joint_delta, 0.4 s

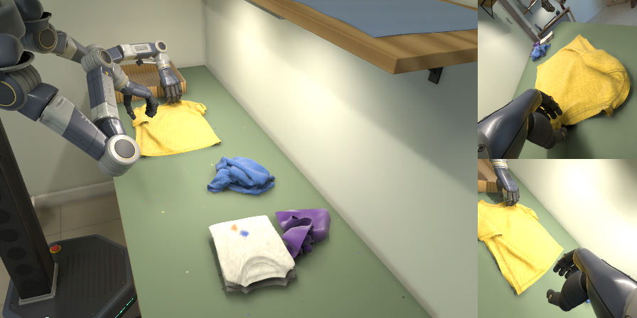R joints 17 52 -71 124 27 -107 55, 377 0 964, 0 0 -100, 94 34 0, 36, tips 15 21 124, 21 72 125, 4 72 125, -12 72 122, -27 74 110. L joints 48 61 -40 25 75 -96 -110, 519 423 805, 2 -10 -100, -21 97 -10, 25, tips 15 -27 124, 21 -67 126, 4 -67 125, -13 -67 122, -28 -69 109. Torso joints 567. Base. Camera 353 -1200 1563, 25 79 -56, 96 -29 1

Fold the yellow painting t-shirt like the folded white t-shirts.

R500500500500500500500501t500500500m500500500r500500500l500500500 L520510515544500488566499t500501500i500500500m500499500r500501500l500500500 B500500500
